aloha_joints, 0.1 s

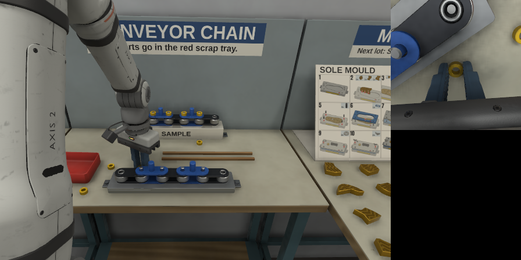R joints 5 19 123 1 38 24, 483 -34 14, 0 1 -100, 48 88 1, 19. Torso joints 422. Camera -73 -183 457, 87 -1 -50, 0 -100 2
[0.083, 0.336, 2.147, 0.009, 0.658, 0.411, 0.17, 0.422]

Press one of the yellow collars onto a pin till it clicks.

[0.083, 0.336, 2.147, 0.009, 0.658, 0.411, 0.00, 0.422]
